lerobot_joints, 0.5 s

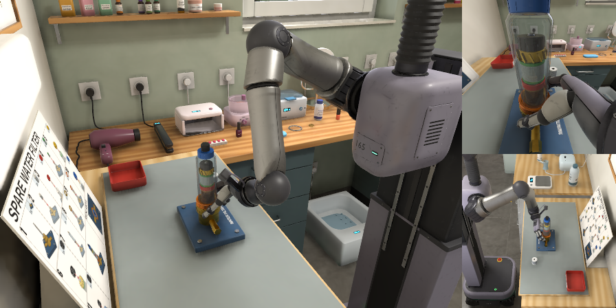R joints 123 -4 32 111 92 83 47, 462 -127 74, 69 -30 -66, -40 -92 0, 71, tips 13 -2 105, 20 81 105, 6 82 105, -8 34 55. Torso joints 789. Base. Camera 652 501 533, -33 -83 -45, -93 37 -1
{"j1.pos": 122.5, "j2.pos": -3.6, "j3.pos": 31.9, "j4.pos": 111.2, "j5.pos": 91.9, "j6.pos": 83.0, "j7.pos": 46.9, "grip.pos": 88, "thumb_x.pos": 12.9, "thumb_y.pos": -2.1, "thumb_z.pos": 104.9, "index_x.pos": 19.6, "index_y.pos": 81.5, "index_z.pos": 105.3, "middle_x.pos": 5.8, "middle_y.pos": 81.5, "middle_z.pos": 105.4, "ring_x.pos": -8.2, "ring_y.pos": 33.8, "ring_z.pos": 55.1, "t1.pos": 789.3, "forward.pos": 0.0, "left.pos": 0.0, "turn_left.pos": 0.0}

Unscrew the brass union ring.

{"j1.pos": 118.3, "j2.pos": -4.4, "j3.pos": 33.7, "j4.pos": 99.9, "j5.pos": 104.0, "j6.pos": 89.1, "j7.pos": 46.9, "grip.pos": 89, "thumb_x.pos": 13.0, "thumb_y.pos": -2.1, "thumb_z.pos": 104.9, "index_x.pos": 19.5, "index_y.pos": 81.4, "index_z.pos": 105.3, "middle_x.pos": 5.7, "middle_y.pos": 82.4, "middle_z.pos": 105.4, "ring_x.pos": -8.2, "ring_y.pos": 33.8, "ring_z.pos": 55.2, "t1.pos": 789.3, "forward.pos": -0.1, "left.pos": -0.1, "turn_left.pos": 0.0}
